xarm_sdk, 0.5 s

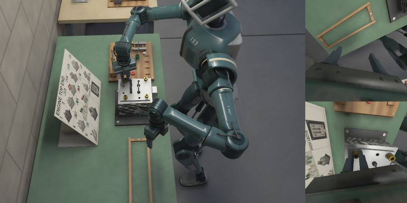R 433 -5 145, 0 0 -100, -95 -31 0, 16. L 300 395 211, 0 -1 -100, -66 -75 1, 82. Base. Camera 367 1119 1382, -4 -62 -79, -100 6 1
right.set_servo_cartesian([432.7, -5.0, 145.2, -179.9, 0.1, -72.0])
right.set_gripper_position(125)
left.set_servo_cartesian([300.3, 395.5, 211.4, 179.6, -0.3, -41.1])
left.set_gripper_position(633)
base.move(0.0, 0.0, 0.0)

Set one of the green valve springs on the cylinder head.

right.set_servo_cartesian([431.9, -5.4, 147.8, -179.9, 0.1, -72.5])
right.set_gripper_position(202)
left.set_servo_cartesian([300.2, 395.4, 211.4, 179.7, -0.4, -41.1])
